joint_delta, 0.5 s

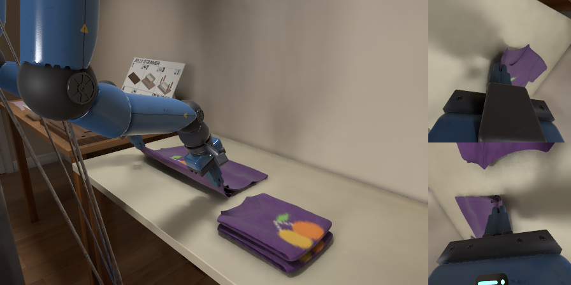R joints -14 -20 96 -9 -50 -71, 388 -165 818, 46 -1 -89, -89 1 -46, 4. L joints 1 -20 96 1 -49 88, 393 215 819, 46 -1 -89, 89 -1 46, 4. Torso joints 817. Base. Camera -163 -684 1199, 68 65 -34, 70 -72 1

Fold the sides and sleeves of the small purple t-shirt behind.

R450453454393648637499 L500450454505669496501 B500500500
